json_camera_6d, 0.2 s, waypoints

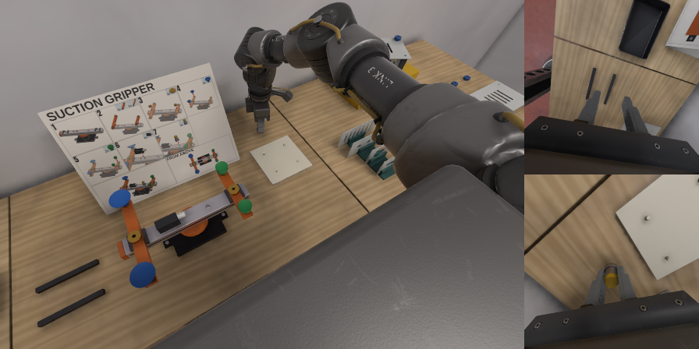R -6 -168 867, 0 55 83, 13 83 -55, 21. L -535 172 420, 0 56 83, -57 -68 46, 40. Base. Head -30 56. Camera 1523, 0 -56 -83
{"right": {"position": [-0.006, -0.168, 0.867], "rotation": [0.991, -0.111, 0.069, 0.131, 0.825, -0.550], "gripper": 0.021}, "left": {"position": [-0.535, 0.172, 0.420], "rotation": [-0.823, 0.473, -0.315, -0.568, -0.681, 0.461], "gripper": 0.040}, "base": [0.000, 0.000, 0.000], "head": [-0.527, 0.977]}

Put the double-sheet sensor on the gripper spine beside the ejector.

{"right": {"position": [-0.007, -0.189, 0.831], "rotation": [0.989, -0.126, 0.078, 0.148, 0.823, -0.549], "gripper": 0.000}, "left": {"position": [-0.534, 0.172, 0.420], "rotation": [-0.823, 0.473, -0.315, -0.568, -0.682, 0.461], "gripper": 0.040}, "base": [0.000, 0.000, 0.000], "head": [-0.525, 0.976]}
